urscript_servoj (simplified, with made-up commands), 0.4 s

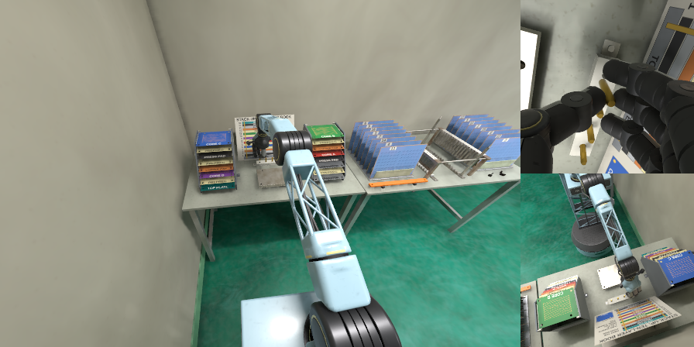R joints -3 69 3 42 0 58 -11, 1036 83 98, 18 6 -98, 95 26 19, 5, tips 0 -13 175, 30 5 176, 0 15 179, -30 5 176. Torso joints 500. Base. Head -6 43. Camera 23 194 877, 73 -8 -68, -11 -99 0
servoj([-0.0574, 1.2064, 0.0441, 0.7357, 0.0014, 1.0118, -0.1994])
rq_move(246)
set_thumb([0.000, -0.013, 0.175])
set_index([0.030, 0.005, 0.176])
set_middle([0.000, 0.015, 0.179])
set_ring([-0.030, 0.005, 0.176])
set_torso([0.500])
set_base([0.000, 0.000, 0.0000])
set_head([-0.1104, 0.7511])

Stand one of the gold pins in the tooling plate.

servoj([-0.0494, 1.0150, 0.0472, 1.1090, 0.0032, 0.8325, -0.1991])
rq_move(255)
set_thumb([0.000, -0.008, 0.173])
set_index([0.030, 0.005, 0.177])
set_middle([0.000, 0.007, 0.176])
set_ring([-0.030, 0.005, 0.177])
set_head([-0.1094, 0.7516])
